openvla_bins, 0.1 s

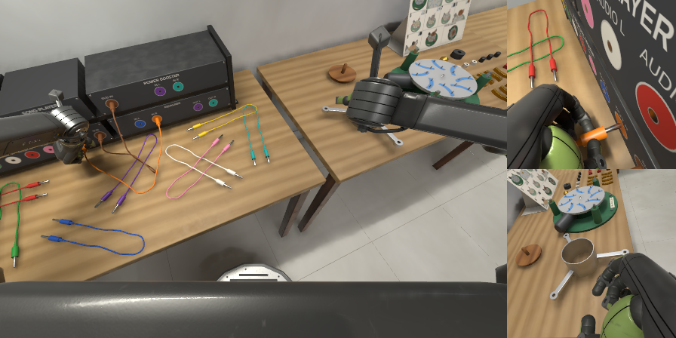R 243 -172 542, -23 -25 94, 97 -5 23, 14, tips 17 27 106, 17 68 108, 6 44 74, -10 40 66, -22 39 59. L -564 -65 727, -1 10 100, 90 -43 5, 1, tips 19 -34 106, 19 -55 108, 6 -46 62, -10 -44 55, -22 -42 50. Base. Head 0 58. Camera 640, 0 -52 -85

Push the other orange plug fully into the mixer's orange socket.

128 128 128 128 128 128 38 128 128 128 128 128 128 128 128 128 128 128 128 128 128 128 127 125 130 128 128 128 0 128 128 128 128 128 128 128 128 128 128 128 128 128 128 128 128 128 128 128 128
